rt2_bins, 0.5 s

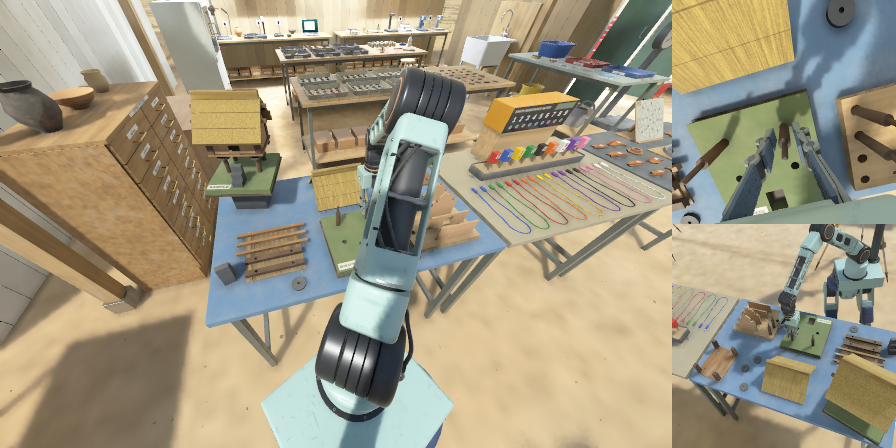R 406 -417 58, -1 0 -100, -39 -92 1, 30. Base. Head -39 47. Camera -18 85 653, 53 -43 -73, -63 -78 0

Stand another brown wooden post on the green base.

0 126 126 177 128 128 128 200 128 128 128 128 128
